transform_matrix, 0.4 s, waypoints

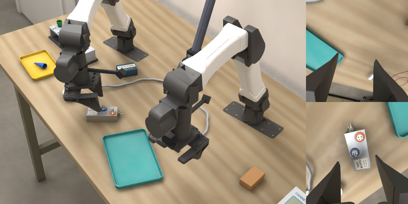R 396 -70 66, -4 9 -100, 73 68 3, 75. L 396 296 112, 0 0 -100, 1 100 0, 75. Camera 1099 814 1013, -56 -52 -65, -68 73 1
right matrix: -0.678 0.734 -0.036 0.396 0.729 0.678 0.090 -0.070 0.090 0.035 -0.995 0.066; gripper: 0.075
left matrix: -1.000 0.014 -0.002 0.396 0.014 1.000 0.002 0.296 0.002 0.002 -1.000 0.112; gripper: 0.075

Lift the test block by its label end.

right matrix: -0.689 0.724 -0.033 0.405 0.721 0.689 0.069 -0.069 0.073 0.024 -0.997 0.013
